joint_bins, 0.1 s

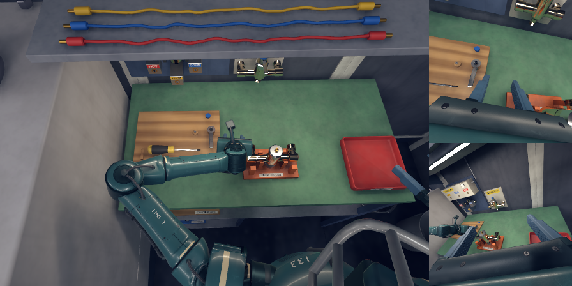R joints 36 57 9 144 -103 76 33, 393 -202 386, 79 54 -29, 53 -84 -12, 110. L joints 99 59 -112 126 -139 68 88, 500 245 125, 67 9 -73, 12 -99 0, 47. Torso joints 419. Base. Camera 88 240 994, 40 7 -91, 19 -98 1

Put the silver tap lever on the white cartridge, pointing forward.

129 128 128 128 128 128 128 255 126 135 124 117 130 112 115 110 128 128 128 128
